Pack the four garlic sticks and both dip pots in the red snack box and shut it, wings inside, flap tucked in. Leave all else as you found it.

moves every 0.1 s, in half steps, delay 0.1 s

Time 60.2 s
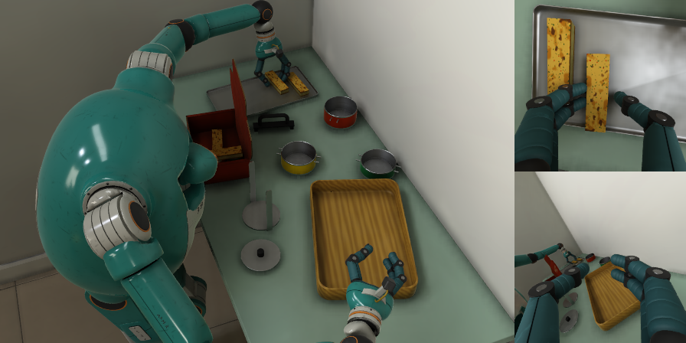C546 R555768449529507595588536470030t500476645i512523647m488523647e472797404 L509841682518596480411507454038t500528646i512474646m488474647e439773650

hold
Lt500495500i500504500m500504500
Lm500505500
Lt500495500i500504500m500505500
Lt500495500i500504500m500505500
Lt500495500i500504500m500505500
Lt500499500i500501500m500501500
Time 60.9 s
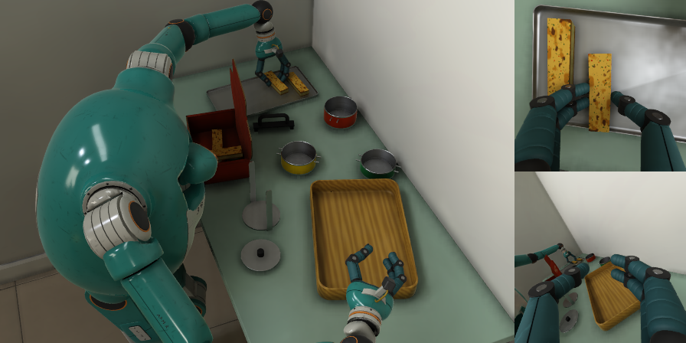C546 R555768449529507595588536470030t500476645i512523647m488523647e472797404 L509841682518596480411507454027t500522646i512478646m488478647e439773650

Lt500498499i500501500m500502500
L500498500t500497499i500501500
L500496500t500497499
L500488500
L500480500
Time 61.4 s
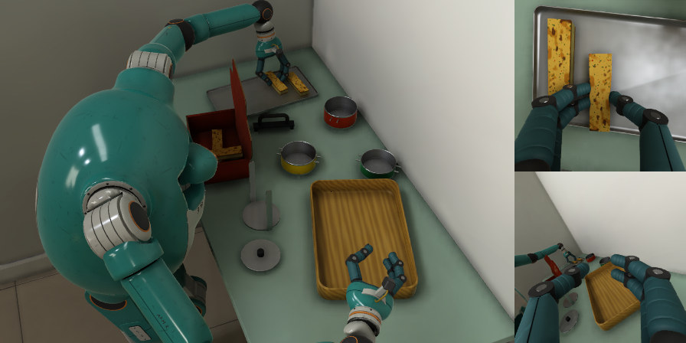C546 R555768449529507595588536470030t500476645i512523647m488523647e472797404 L509841682518596480411507454023t500520645i512479647m488480647e439773650

L500476500
L502478499
L502486499
L500496500
hold
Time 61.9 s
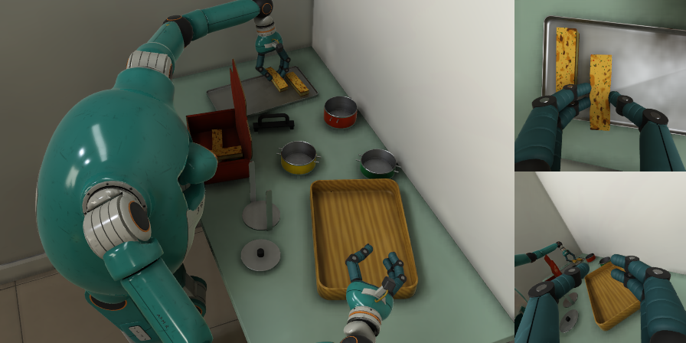C546 R555768449529507595588536470030t500476645i512523647m488523647e472797404 L509836682518596480411507454023t500520645i512479647m488480647e438771651

hold
hold
L500496500i500501500
L496480498m500502499
L488462492500502500500
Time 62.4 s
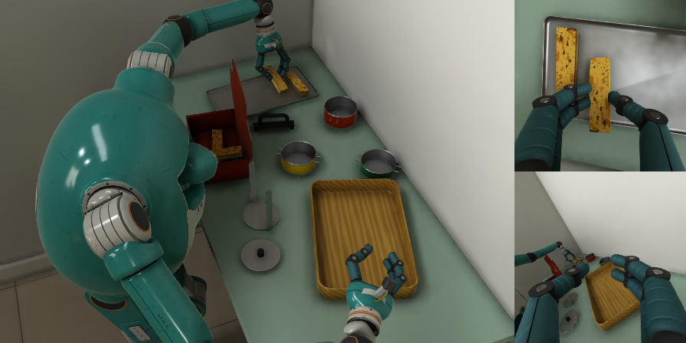C546 R555768449529507595588536470030t500476645i512523647m488523647e472797404 L509835682518596480411507454022t500519645i512480647m488480647e438770651

L465450480500510500500
L440446467498516501500
L419458458498518501500
L410472456498520501500
L403484454497520500500
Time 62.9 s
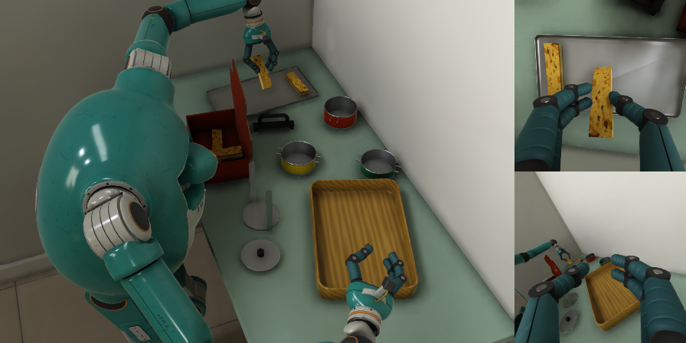C546 R555768449529506595588536470030t500476645i512523647m488523647e472797404 L497823676516596479407507463021t500519645i512481647m488481646e423764653

L403490454497520500500
L401494456498520501500
L401494456498520501500
L403496452498518501500
L408496445498518501500
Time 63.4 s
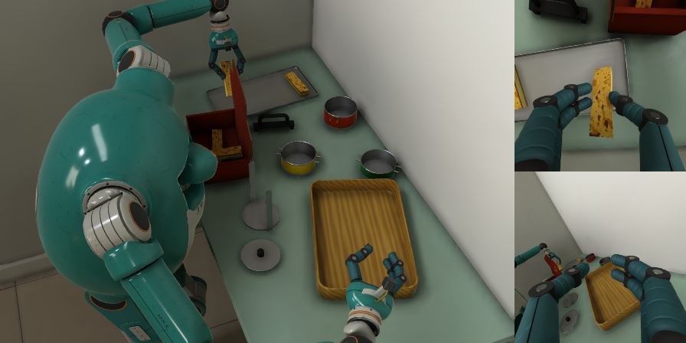C546 R555768449529506595588536470030t500476645i512523647m488523647e472797404 L470820665513596477402508480021t500519645i512481646m488481646e396764646

L423496429498518501500
L441496413497516503500e436492460
L473498402498512501500e455494470
L502500395
L523502395498502501500
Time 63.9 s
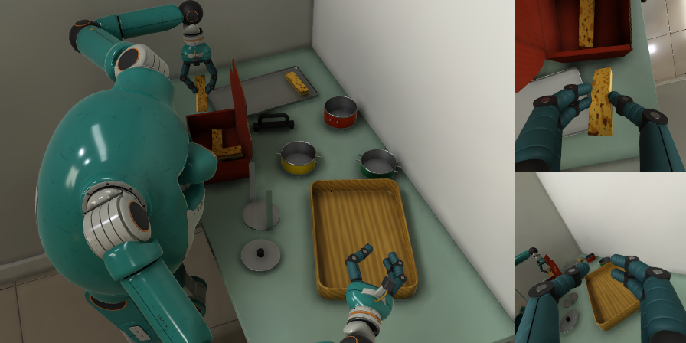C546 R555768449529506595588536470030t500476645i512523647m488523647e472797404 L452818644509597475400507494021t500519645i512481646m488481646e377763635

L536502401498502501500
L541502407
L538502415499500498500
L527502437
L517500459
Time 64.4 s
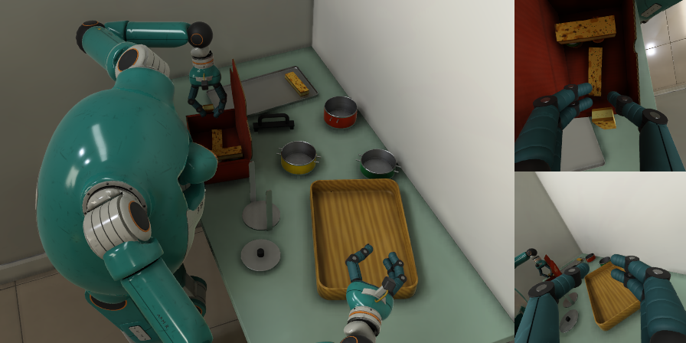C546 R555768449529507595588536470030t500476645i512523647m488523647e472797404 L461819617508597475400507496020t500518645i512481646m488482646e383765638

L509500479t500501500m500499500
Lt500499500i500501500m500500501
Lt500499500m500500501
Lm500501500
L498500504t500506501i500496500m500496500
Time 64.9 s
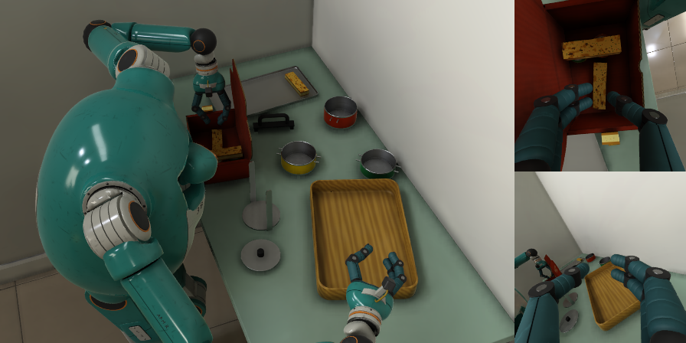C546 R555768449529507595588536470030t500476645i512523647m488523647e472797404 L463819611508596474400507496020t500518645i512481646m488481647e386766640

L496494520490498501500t500514501i500488500m500488500
L490486538482494500500
L484482556472492501500
L481484567466492500500
L481492569466492500500
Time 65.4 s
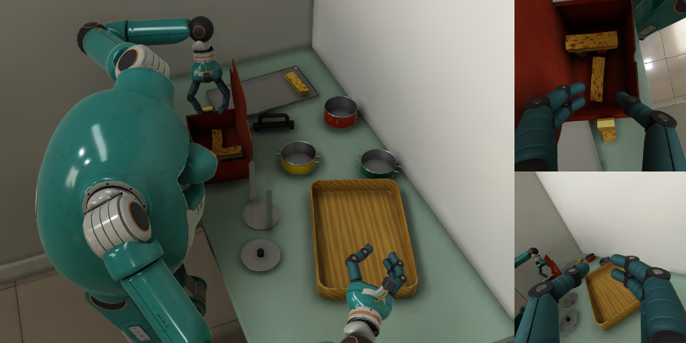C546 R555768449529507595588536470030t500476645i512523647m488523647e472797404 L461816621509591460401506490044t500531646i512470647m488470647e382766638

L481504569466492500500
L484520567464492502500
L484530564466492500500
L488530550474492501500
L492524533483494502500e519506510
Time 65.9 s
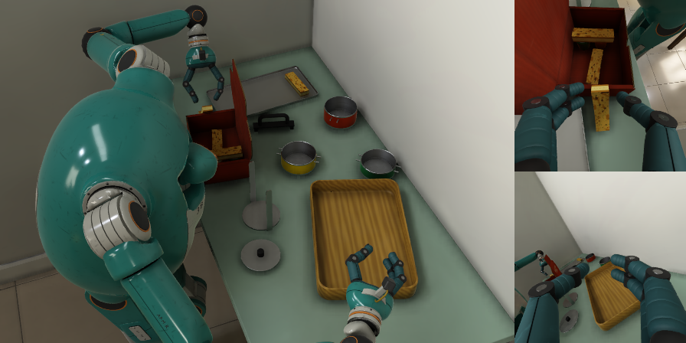C546 R555768449529507595588536470030t500476645i512523647m488523647e472797404 L456819638514573434402502482045t500532646i512470647m488470647e385771638

L496514517490498501500e512498508
hold
hold
hold
L497518500497494500500t500497500i500503500m500503500
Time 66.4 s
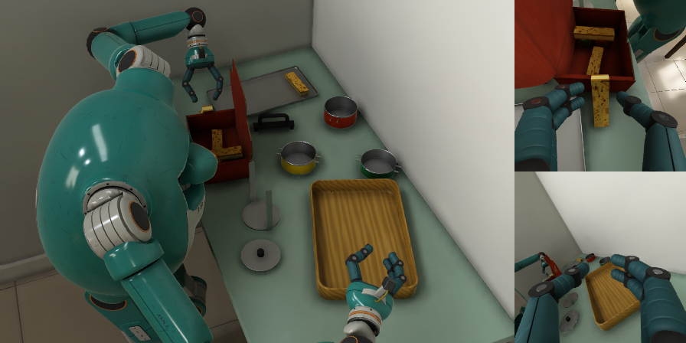C546 R555768449529507595588536470030t500476645i512523647m488523647e472797404 L455822641515569429402501480045t500532646i512470647m488470647e387772639

L494536500490488498500t500496499m500503499
L493542498490488498500t500497500m500502500
L496540498493492498500t500496499i500503499m500503499
L497536500t500500501i500501500m500501500
L500530500t500501500
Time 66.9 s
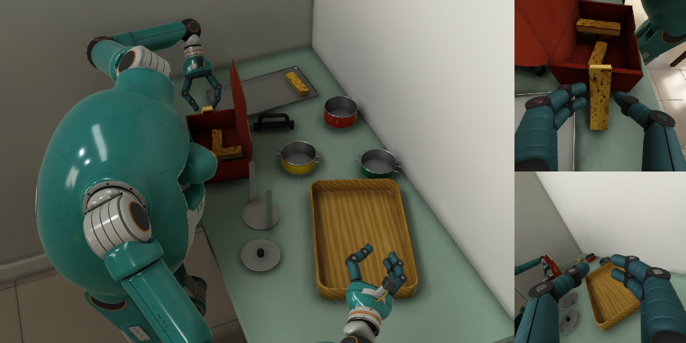C546 R555768449529507595588536470030t500476645i512523647m488523647e472797404 L454830641521564426404500473039t500528645i512473646m488472647e387777637

L500516500
hold
hold
hold
L502504496
L503508492
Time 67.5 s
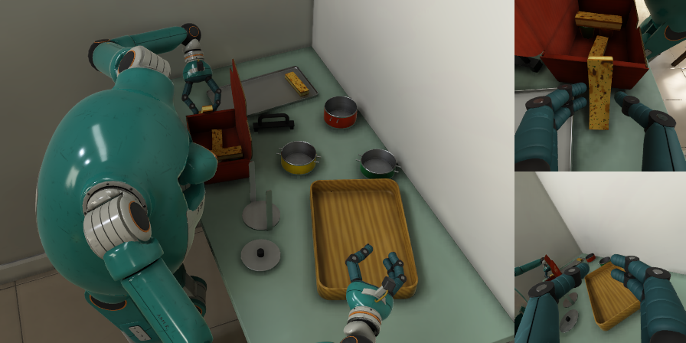C546 R555768449529507595588536470030t500476645i512523647m488523647e472797404 L454834640521564426404500473039t500529646i512473646m488473646e388779636

hold
L500502497
hold
hold
Lt500496500i500504500m500504500
Lt500495500i500505500
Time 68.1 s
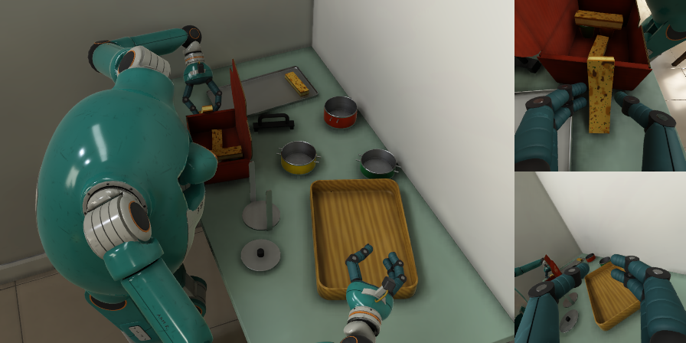C546 R555768449529507595588536470030t500476645i512523647m488523647e472797404 L455835639521564426404500473039t500529645i512473646m488473646e387780636

Lt500495500m500505500
Lt500495500i500505500m500505500
Lt500495500i500505500m500504500
Lt500498500i500501500m500501500
Lt500498500i500501500m500501500
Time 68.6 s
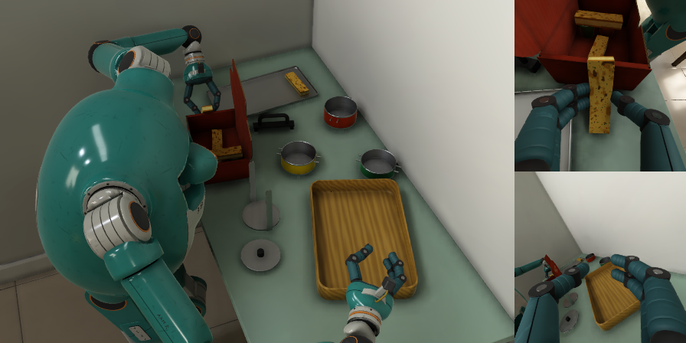C546 R555768449529507595588536470030t500476645i512523647m488523647e472797404 L455835639521564426404500473026t500522646i512479647m488479647e387780636

Li500501500m500502500
L500496500
L500490500t500498499
L500482500i500502499
L500478500t500498499
L500478500
L502480499
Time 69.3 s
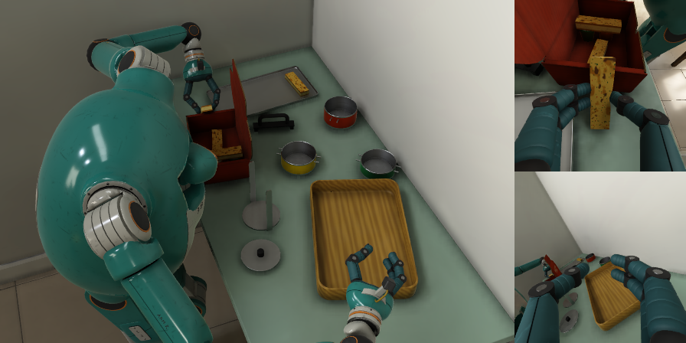C546 R555768449529507595588536470030t500476645i512523647m488523647e472797404 L454831639521564426404500473024t500521645i512480646m488480647e387778636

L502482499i500501500
L500488500
hold
hold
hold
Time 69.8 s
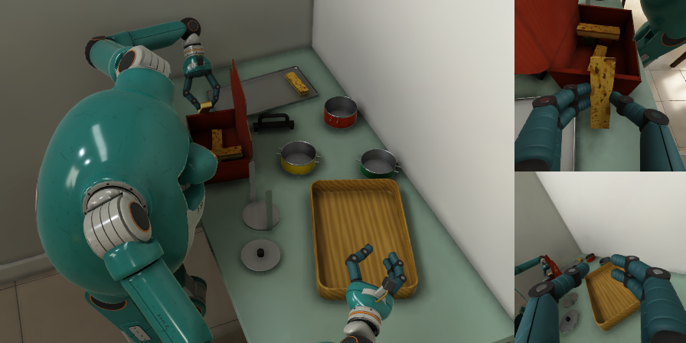C546 R555768449529507595588536470030t500476645i512523647m488523647e472797404 L455828639521564426404500473023t500520645i512480646m488480647e386777636

L502486499507502502500
L503472497515506503500
L505460493524508503500
L505454488530508504500
L508456475531510505500
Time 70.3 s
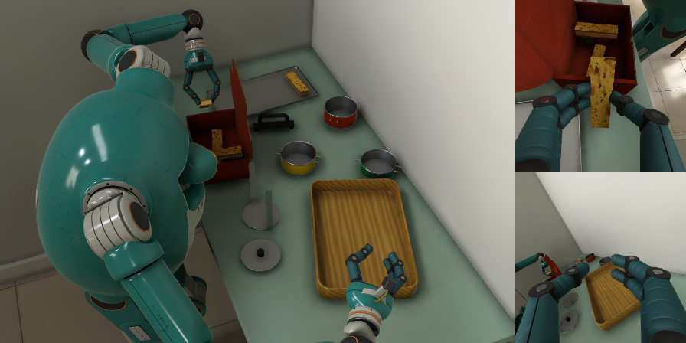C546 R555768449529507595588536470030t500476645i512523647m488523647e472797404 L455821638517574435403502477023t500520645i512480646m488480647e384772637

L510462465531510502500
L516470454531510502500
L518478445530510501500
L520488438527510501500
L519494436524510500500e514512507
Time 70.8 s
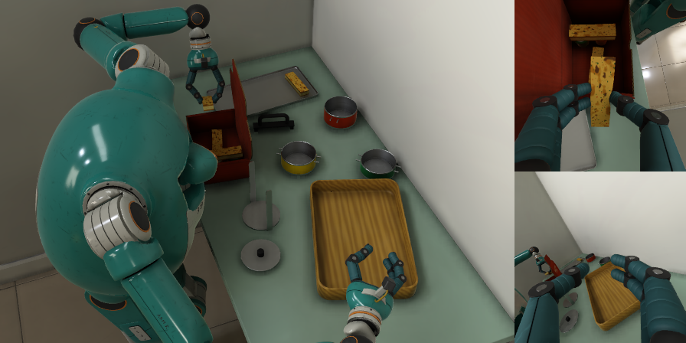C546 R555768449529507595588536470030t500476645i512523647m488523647e472797404 L459813627510590458401505487023t500520645i512480646m488480647e381763638

L520502441518508500500e521524509
L518508447510506499500
L513510460506504500500
L509506474
L504504489
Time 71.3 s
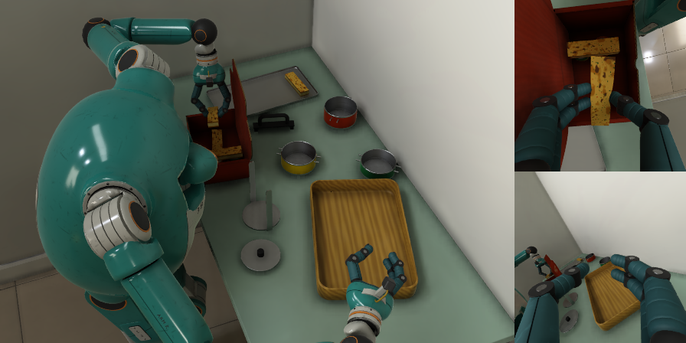C546 R555768449529507595588536470030t500476645i512523647m488523647e472797404 L463814614507595469400505493023t500520645i512480646m488480647e386765640

hold
L500500500
hold
L502502499
L502516496506500500500
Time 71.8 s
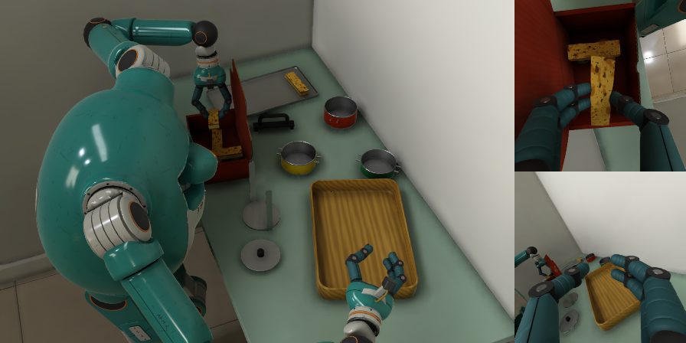C546 R555768449529507595588536470030t500476645i512523647m488523647e472797404 L464815613507595469400505493023t500520645i512480646m488480647e386765641

L505532493513500500500
L506544492516500500500
L505552493517500501500
L503556495517498501500
L500552497516498500500
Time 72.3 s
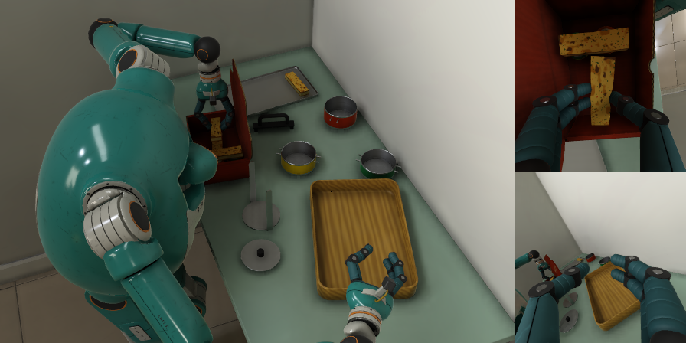C546 R555768449529507595588536470030t500476645i512523647m488523647e472797404 L465825611506598481400505494023t500520645i512480646m488480647e389766642

L500540497510500499500
L500528500506500500500
L500520500503500500500
L500516500
L500510500
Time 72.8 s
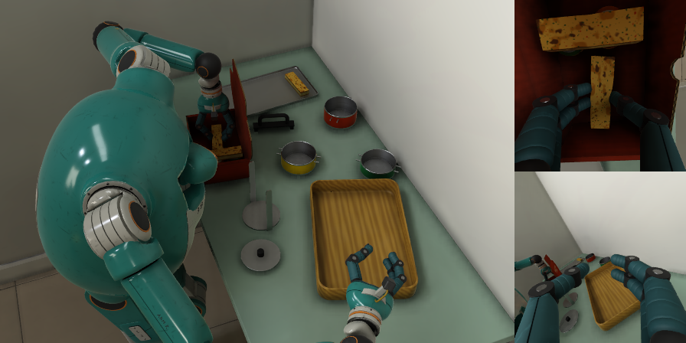C546 R555768449529507595588536470030t500476645i512523647m488523647e472797404 L465834611506599488400505494023t500520645i512480646m488480647e392769643

hold
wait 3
Lt500503500i500498500m500498500
Lt500506500i500494500m500494500
Lt500507500i500493500m500494500
Li500495500m500495500
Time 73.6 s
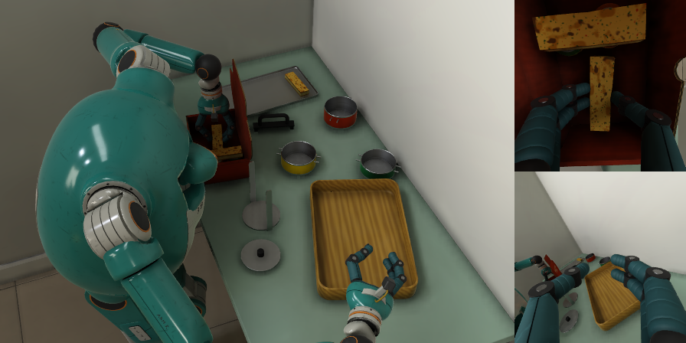C546 R555768449529507595588536470030t500476645i512523647m488523647e472797404 L465835611506599488400506494030t500524645i512477646m488477647e392769642

hold
L500490500
L500470503e505460515
L498446504493500498500e499426517
L497428505482502497500
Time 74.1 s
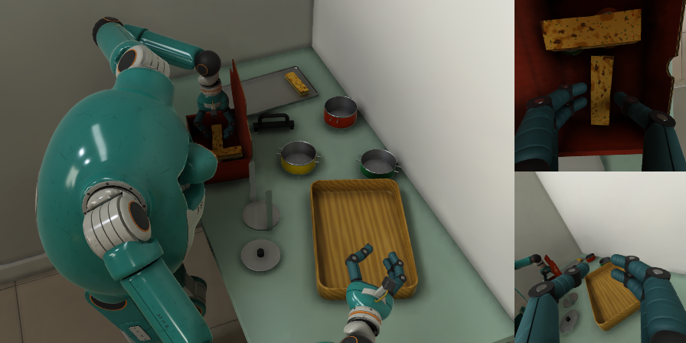C546 R555768449529506595588536470030t500476645i512523647m488523647e472797404 L465831611507599487400506494037t500528645i512474647m488474647e392766644

L487434527479500497500
L475454563485496497500e440518461
L469476590492494499500e448546458
L465490601497492500500e463544463
L467498602501490502500e476518478
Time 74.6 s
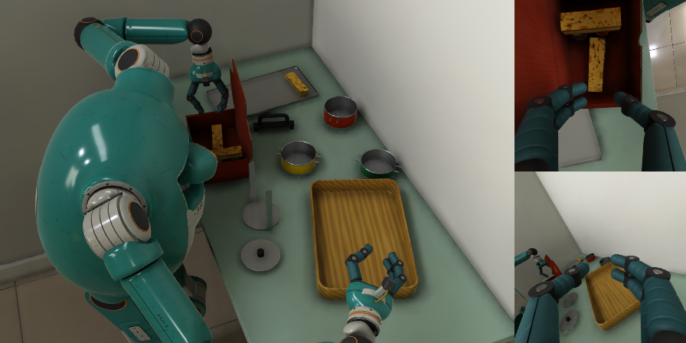C546 R555768449529506595588536470030t500476645i512523647m488523647e472797404 L459818626510596475401507490037t500528645i512474647m488474647e381763638

L472500603503488503500
L489502604503488503500
L513504605504488502500
L544508591504488502500
L574510571504488502500
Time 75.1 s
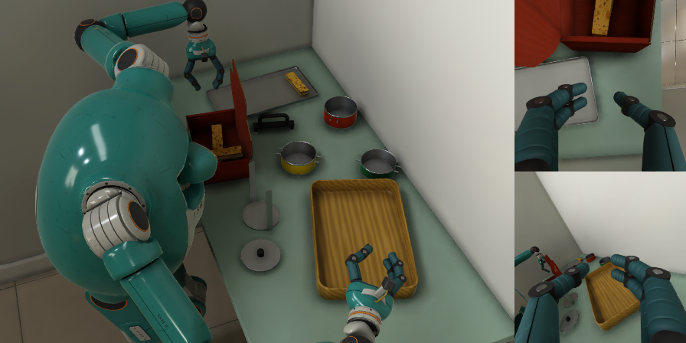C546 R555768449529507595588536470030t500476645i512523647m488523647e471797405 L456818651511597477402506480037t500528645i512474647m488474647e381764638

L593510552506488500500
L601512540504490499500
L602514536503490500500
L604514535503490500500
L602516533503490500500
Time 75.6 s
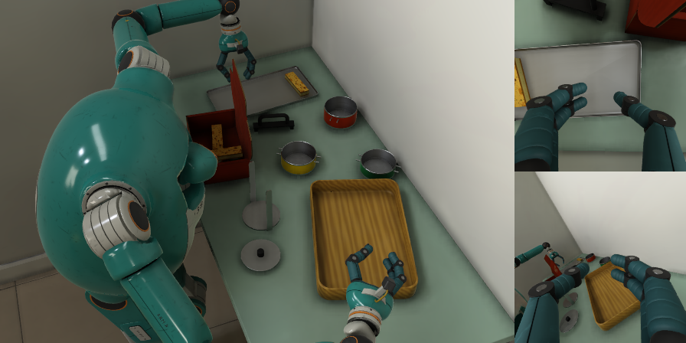C546 R555768449529507595588536470030t500476645i512523647m488523647e471797405 L480822666512597480404505471037t500528645i512474647m488474647e405764649

L601518532504488499500
L601518532504488499500
L601518535504490499500
L597516533503490500500
L593516528503490500500
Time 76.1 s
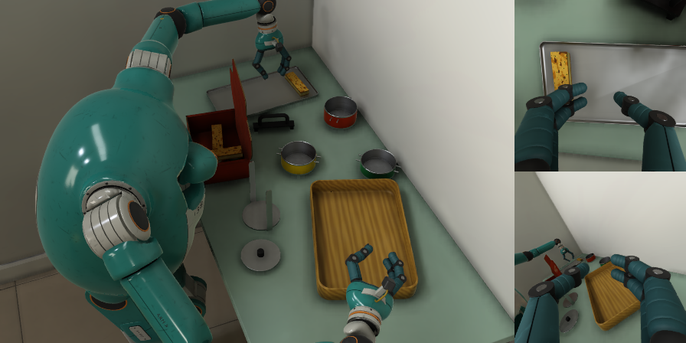C546 R555768449529507595588536470030t500476645i512523647m488523647e471797405 L511828676512598483408505461037t500528645i512474647m488474647e434765652

L578514523502492499500
L556510516502494499500
L531506508502496499500
L514502504
hold
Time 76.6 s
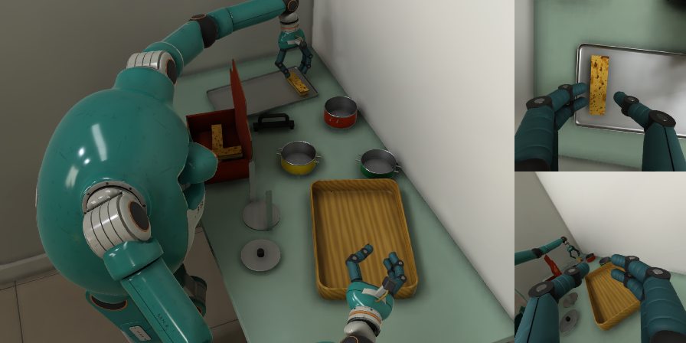C546 R555768449529507595588536470030t500476645i512523647m488523647e471797405 L526831680513598485410505457037t500528645i512474647m488474647e456768648

hold
hold
L502516499500502500500
L502534496
L503542495500502500500
L502538499
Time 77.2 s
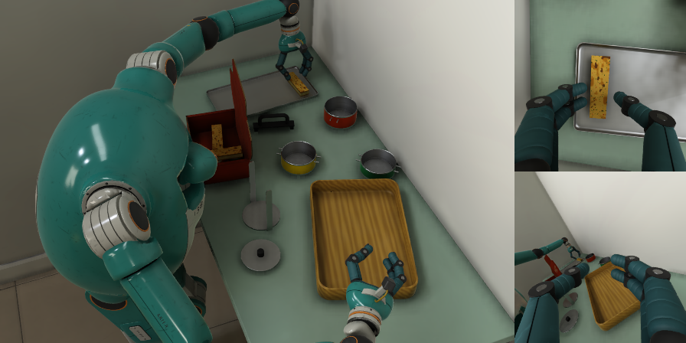C546 R555768449529507595588536470030t500476645i512523647m488523647e471797405 L527833679513598485410505457037t500528645i512474647m488474647e457770647

L500530500
L501520502
L500510500
hold
hold
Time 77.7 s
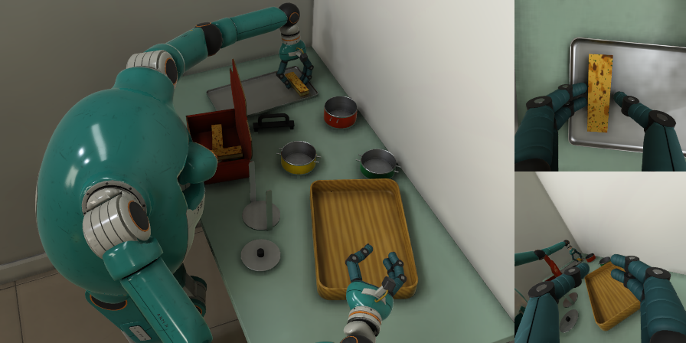C546 R555768449529507595588536470030t500476645i512523647m488523647e471797405 L527842679513598485409505458037t500528645i512474647m488474647e459773645

hold
Lt500497500i500504500m500505500
Lt500496500i500505500
Lt500496500m500505500
Lt500496500i500505500m500506500
Lt500496500i500505500
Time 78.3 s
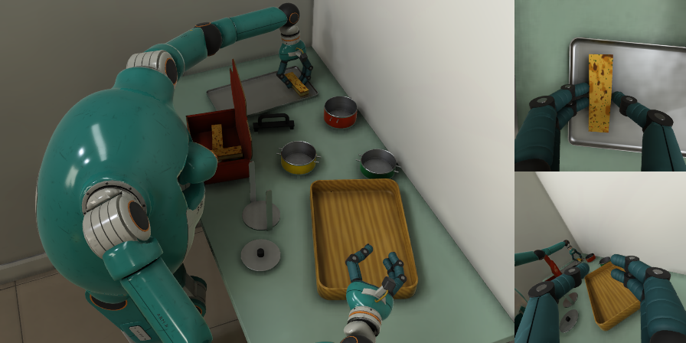C546 R555768449529507595588536470030t500476645i512523647m488523647e471797405 L527842679513598485409505458030t500524645i512477647m488478647e459773645

Lt500496500
Lt500499500i500501500m500502499
Lt500498499i500501499m500503499
hold
Lt500498500i500502500
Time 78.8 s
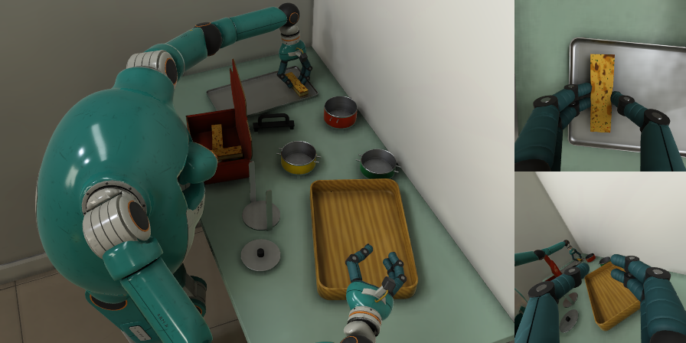C546 R555768449529507595588536470030t500476645i512523647m488523647e471797405 L527841679513598485409505458024t500522645i512481647m488481647e459773645

L500496500
L500486500
L500478500
L500476500
L500478500
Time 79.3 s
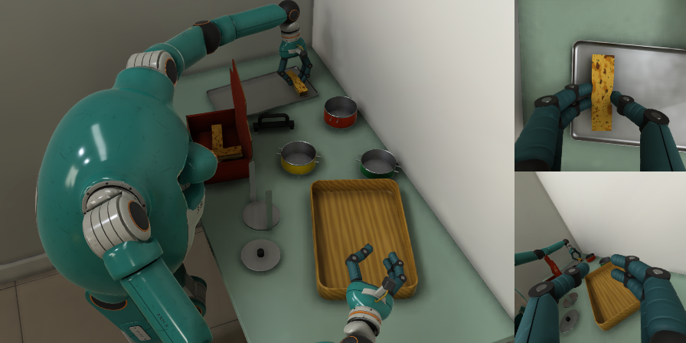C546 R555768449529507595588536470030t500476645i512523647m488523647e471797405 L527838679513598485409505458023t500521646i512482647m488482647e458772646

L500484500
hold
hold
hold
L499484498
L490468498
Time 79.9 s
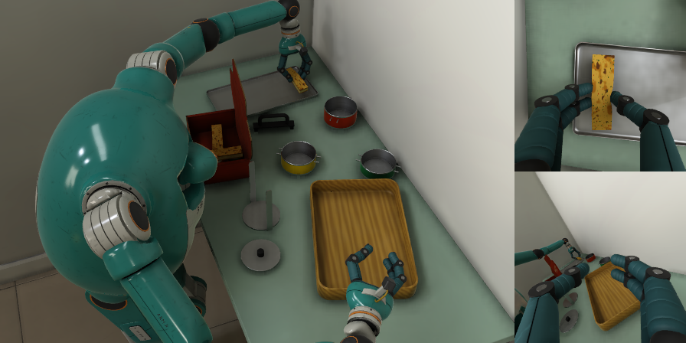C546 R555768449529507595588536470030t500476645i512523647m488523647e471797405 L527836679513598485409505458023t500521646i512482647m488482647e457771647

L466460497500504500500
L439462494500506500500
L423464490497508500500
L416466488497510500500
L412470483497510500500t500498499
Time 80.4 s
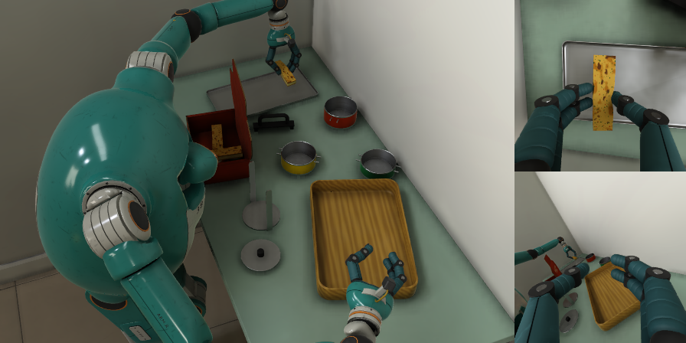C546 R555768449529506595588536470030t500476645i512523647m488523647e471797405 L515826678513598484408506461022t500521646i512482647m488482647e442765652

L411476479496508501500
L408482473496508501500m500502500
L409484470498508501500
L409486468498508501500
L409490465496508501500
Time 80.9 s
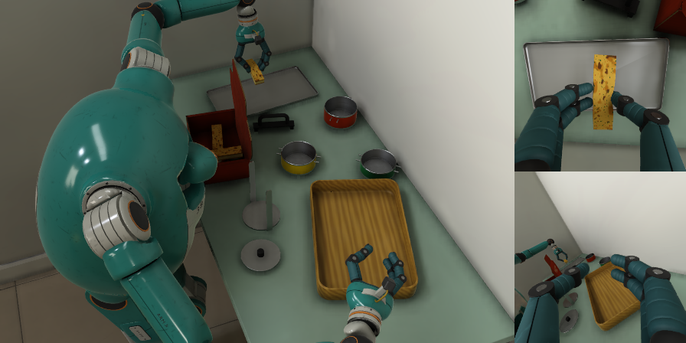C546 R555768449529506595588536470030t500476645i512523647m488523647e471797405 L490819673512598482405506468022t500521645i512482647m488483647e416761652

L412494462496510501500
L412494459496510501500
L416494454496508501500e418498465
L422494449497508500500
L434494438497510500500
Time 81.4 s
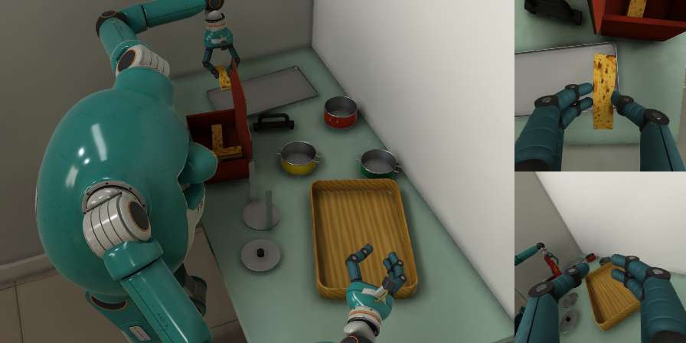C546 R555768449529507595588536470030t500476645i512523647m488523647e471797405 L466816662511597479403505475021t500521645i512482647m488483647e392762645

L450496427496510501500
L472498418496510501500
L489500414497510500500
L506500415497508500500
L520502416497508500500
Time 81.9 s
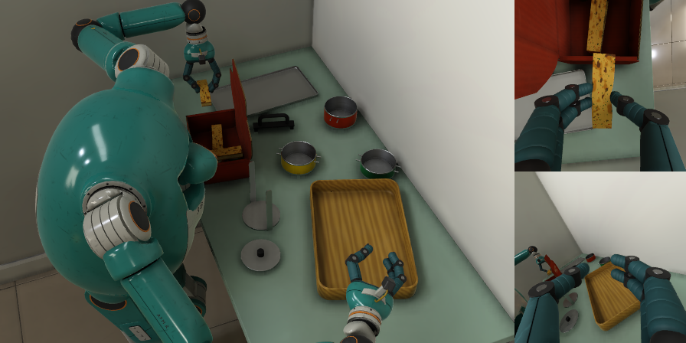C546 R555768449529507595588536470030t500476645i512523647m488523647e472797404 L455815642509597477401506484021t500521645i512482647m488483647e379763636

L527502418498508501500
L529502420498506501500
L527500424497506500500
L525500434499506498500
L518500450499504498500
